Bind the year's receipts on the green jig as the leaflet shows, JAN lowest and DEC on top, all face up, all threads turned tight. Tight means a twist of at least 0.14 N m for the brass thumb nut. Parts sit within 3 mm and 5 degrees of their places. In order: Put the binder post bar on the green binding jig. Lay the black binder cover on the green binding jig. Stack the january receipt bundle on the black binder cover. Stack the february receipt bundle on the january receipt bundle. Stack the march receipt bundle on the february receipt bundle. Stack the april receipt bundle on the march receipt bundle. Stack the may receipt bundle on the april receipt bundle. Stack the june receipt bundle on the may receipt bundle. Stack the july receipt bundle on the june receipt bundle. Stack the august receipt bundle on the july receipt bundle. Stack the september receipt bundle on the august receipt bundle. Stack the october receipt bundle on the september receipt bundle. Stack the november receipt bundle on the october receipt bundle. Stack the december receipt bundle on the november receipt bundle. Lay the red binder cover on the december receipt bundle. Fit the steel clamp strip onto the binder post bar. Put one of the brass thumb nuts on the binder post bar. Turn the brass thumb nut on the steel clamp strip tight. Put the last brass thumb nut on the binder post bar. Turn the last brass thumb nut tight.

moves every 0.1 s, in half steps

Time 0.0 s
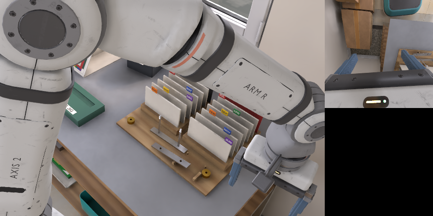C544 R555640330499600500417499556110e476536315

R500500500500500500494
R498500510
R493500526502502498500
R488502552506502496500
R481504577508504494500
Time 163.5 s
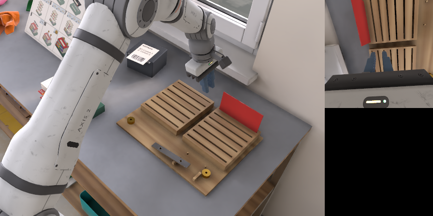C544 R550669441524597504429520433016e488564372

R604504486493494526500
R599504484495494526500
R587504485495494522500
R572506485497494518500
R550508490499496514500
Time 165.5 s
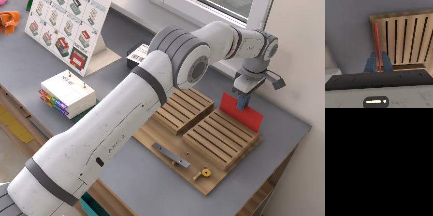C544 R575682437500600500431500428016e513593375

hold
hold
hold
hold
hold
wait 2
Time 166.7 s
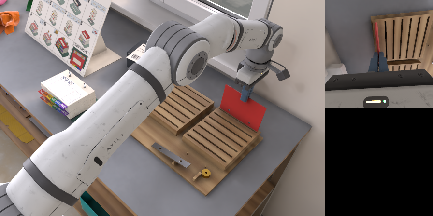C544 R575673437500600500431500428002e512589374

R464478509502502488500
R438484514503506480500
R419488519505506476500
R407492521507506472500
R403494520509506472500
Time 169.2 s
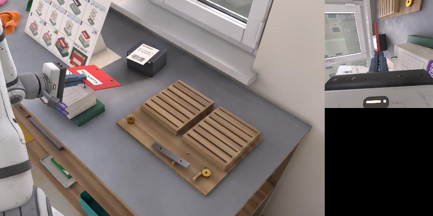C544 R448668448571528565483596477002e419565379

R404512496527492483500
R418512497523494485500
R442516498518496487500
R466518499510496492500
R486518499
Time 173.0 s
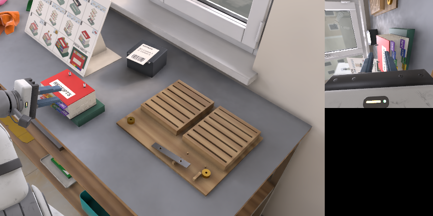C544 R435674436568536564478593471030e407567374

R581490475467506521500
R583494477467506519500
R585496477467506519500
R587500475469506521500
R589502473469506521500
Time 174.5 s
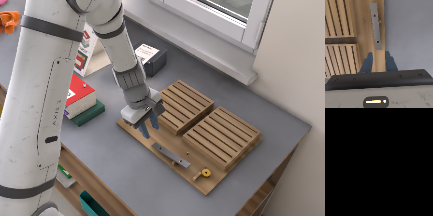C544 R506687408525597500434517427030e469550363

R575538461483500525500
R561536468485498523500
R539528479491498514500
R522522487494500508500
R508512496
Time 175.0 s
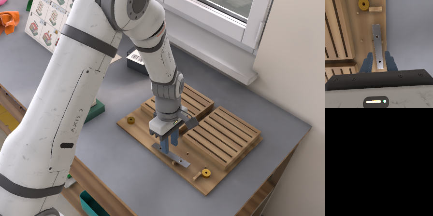C544 R518695402509599491433500426030e485557366

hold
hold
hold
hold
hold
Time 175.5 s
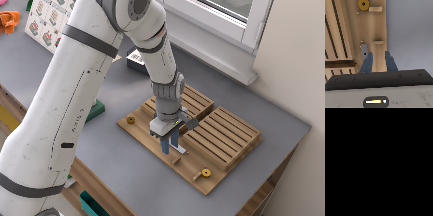C544 R518695402510599491433500426030e485558366

R498500512502500502496
R499502526504500506500
R499506538506500508500
R498506544508502508500
R496506548508502508500
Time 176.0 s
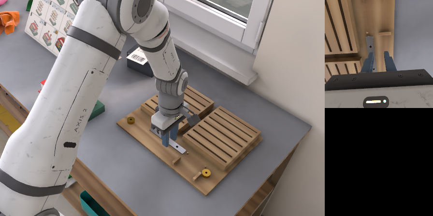C544 R518696411504600496432500426026e486560369

R498506546506500508500
R499504538506500506500
R499502526504502504500
R498500512
R498500504502500502500
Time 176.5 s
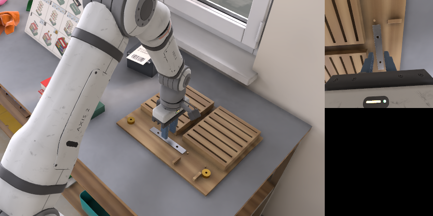C544 R517697418500600499432499427026e487564372

R500500500
hold
R500502498500500500504
R500516498
R500530498498498500500
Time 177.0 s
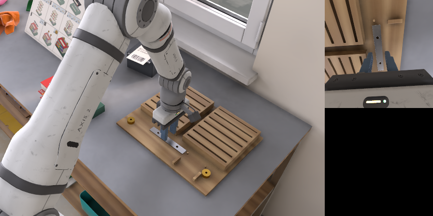C544 R517699418499600500432499427030e488564372

R500534500
R500528500
R498516498
R500506500
R500500500
R500500500500500500470
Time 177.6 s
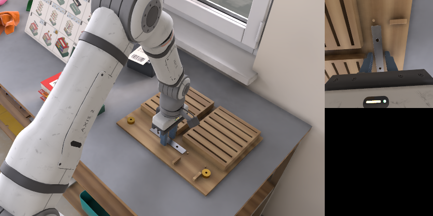C544 R517704418499600499433499426030e489568375

hold
hold
hold
hold
hold
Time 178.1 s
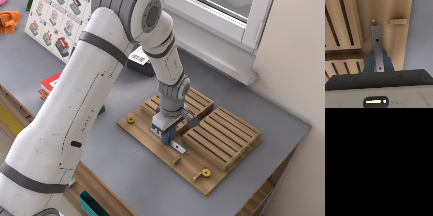C544 R517704418499600499433499426019e489568375

R500482500
R496464502
R478454511
R455456524
R433458538
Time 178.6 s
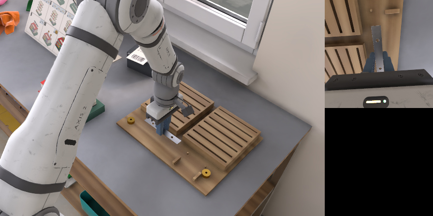C544 R511695421500600499433499426019e484563373

R418460547
R410460551500502502500
R410460553
R410458551500502504500
R410460551
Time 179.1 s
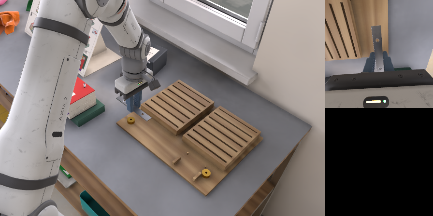C544 R487684435498600499432498427019e470559374

R410460553502502502500
R410464553502502502500
R408466553502502502500
R406472554502502502500
R404478554
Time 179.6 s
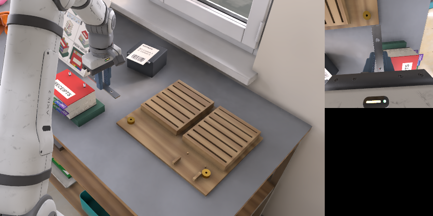C544 R462676449498600500430499428019e456558377

R406482552500500500500
R414486545498500498500
R423492539498498496500
R445502528
R465510517
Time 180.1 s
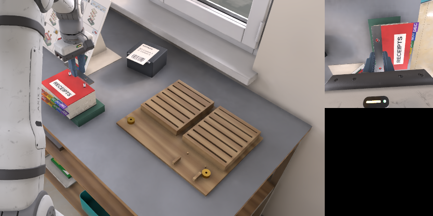C544 R443674460500600499431499428019e445563383

R484514507
R496516502
hold
R500502500
hold
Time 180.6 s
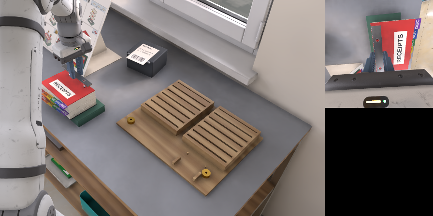C544 R442677460500600499431499428019e444565384

hold
R502508500
R502516500502500500500
R500518500
R500516498
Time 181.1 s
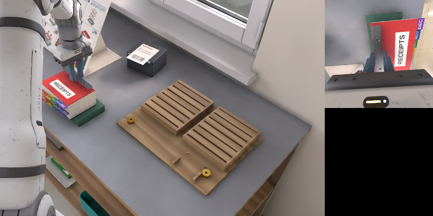C544 R442680460500600500431500428019e444566385

hold
hold
hold
R500506500
R500512500500500500510
R500510500500500500509
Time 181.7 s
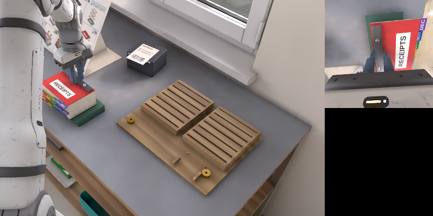C544 R442682460500600500431500428019e444567386

hold
hold
hold
hold
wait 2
R500482500
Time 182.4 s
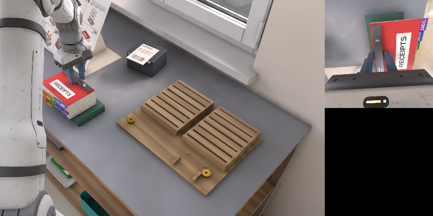C544 R442682460500600500431500428028e444567386

R500466498
R506464494500494500500
R514474489498488500508
R527482481498478500500
R537486475500472500500
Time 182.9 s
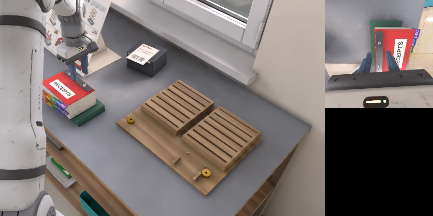C544 R446675457500600499440499420036e446563382

R547492472500466498500
R555498472500464498500
R559508472500464500500
R559512474500464500500
R557520474500464500500
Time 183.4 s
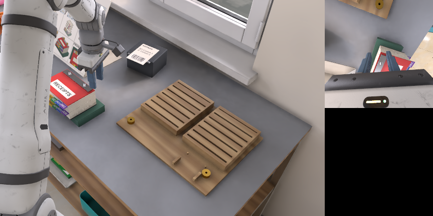C544 R460676450500600499469500405036e453559378

R555526474500464500500
R555532472500464500500
R555534472500464500500
R553536474500464500500
R553538474500464500500
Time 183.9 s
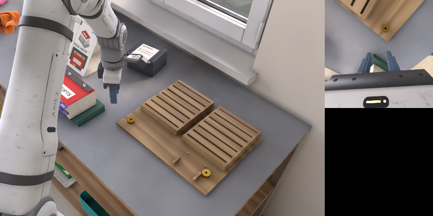C544 R475685443499600500502500400036e461560379

R551540474500464498500
R549538476500464498500
R541534478500468498500
R533530483500474500500
R520526489500484500500
